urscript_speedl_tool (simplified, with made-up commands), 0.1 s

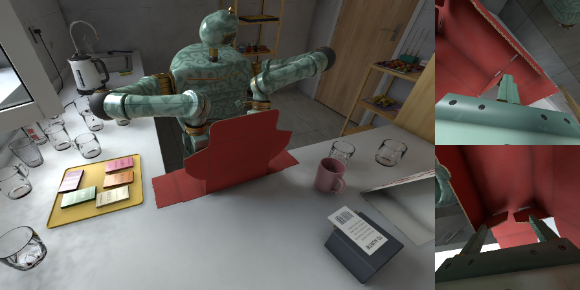R -70 479 537, -1 100 0, 36 0 -93, 89. L 148 477 648, -5 96 -27, 62 24 75, 0. Base. Camera 1369, 0 61 79, 100 1 0

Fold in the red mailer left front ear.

right: speedl(in_tool([0.000, 0.000, 0.000, 0.00, 0.00, 0.00]), a=5)
right: rq_move(47)
left: speedl(in_tool([0.078, 0.113, -0.101, -0.42, 0.52, 0.60]), a=5)
left: rq_move(255)
set_base([0.000, 0.000, 0.00])
